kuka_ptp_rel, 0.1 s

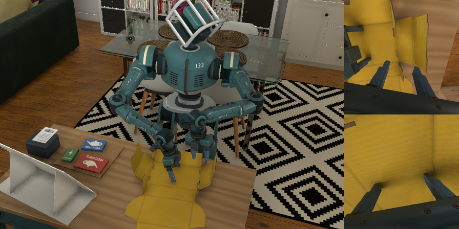R joints 75 16 -89 77 83 -71 -28, 503 8 17, 1 24 -97, -100 3 0, 94. L joints 90 22 -85 75 85 -100 33, 541 122 157, 1 12 -99, 34 93 11, 50. Torso joints 420. Base. Camera 1765 191 1252, -81 -13 -58, -17 99 1

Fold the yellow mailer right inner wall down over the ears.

R: GRIP(94.5)
L: PTP_REL {A1 -0.39, A2 -0.82, A3 0.16, A4 -3.13, A5 -0.31, A6 1.07, A7 -9.30}
L: GRIP(65.1)
